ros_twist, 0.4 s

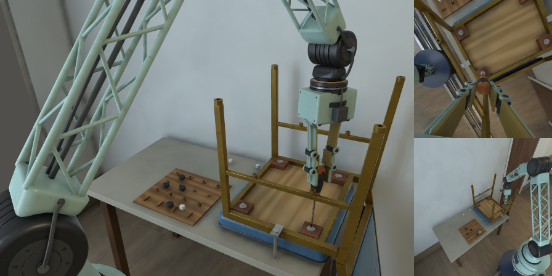R 247 -657 285, -9 5 -99, 12 -99 -6, 32. Base. Camera -447 -189 803, 87 -20 -44, -25 -97 -6

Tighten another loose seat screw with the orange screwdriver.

twist: {linear: {x: 0.001, y: 0.007, z: 0.001}, angular: {x: -0.10, y: 0.08, z: -1.54}}
gripper: {position: 0.000}
cmd_vel: {linear: {x: 0.000, y: 0.000}, angular: {z: 0.000}}
